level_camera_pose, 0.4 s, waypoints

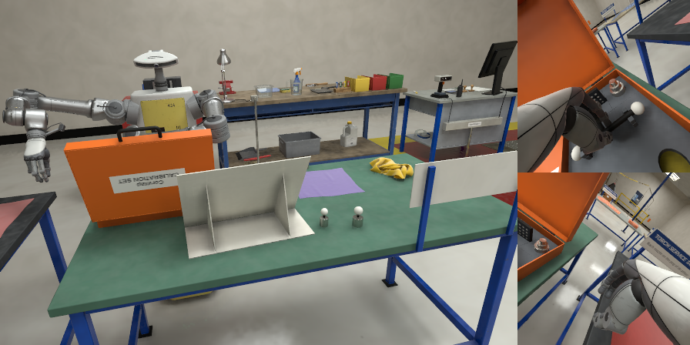R -852 468 1211, 0 100 0, 21 0 -98, 36, tips 14 25 134, 25 76 135, 6 77 135, -11 43 71. L -542 569 1256, -4 100 -1, -17 0 99, 7, tips 17 -39 134, 25 -62 136, 7 -61 135, -11 -46 60. Base. Camera 630, -2 38 93, 100 5 0
R287617553500600500521500402036t500500500i500500500m500500500r500500500 L364642564496600499483500599007t500500500i500500500m500500500r500500500 B500500500

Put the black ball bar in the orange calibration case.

Rt500501500r500499500 L365642564496600499483500599009t500501500i500499500m500499500r500501501
